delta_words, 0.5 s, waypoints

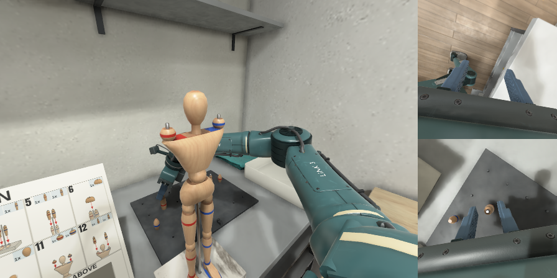R -165 384 504, -41 91 3, 8 1 100, 37. L -490 363 -305, -1 100 1, -72 -1 69, 66. Base. Head -40 20. Camera 464, 0 34 94, 100 0 0

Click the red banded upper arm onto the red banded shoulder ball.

R left 2 down 53 tipaway 0 L right 0 B500500500 E500500
